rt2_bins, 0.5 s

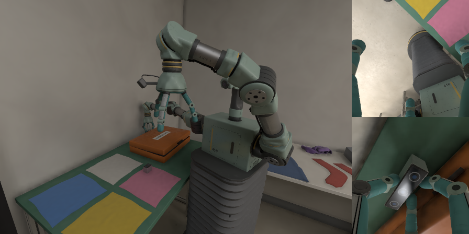R 20 -827 55, -3 9 -100, -45 89 9, 33, tips 0 -28 146, 19 13 144, -18 13 145. L 453 -1 465, 0 0 -100, 0 -100 0, 142, tips 0 82 147, 71 -41 147, -71 -41 147. Base. Camera 777 383 622, -64 -71 -28, -75 66 4

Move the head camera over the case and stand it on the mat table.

0 132 130 193 128 129 130 233 128 133 126 119 124 125 136 124 125 128 128 128 128 128 128 0 128 128 128 128 128 128 128 128 128 128 128 128
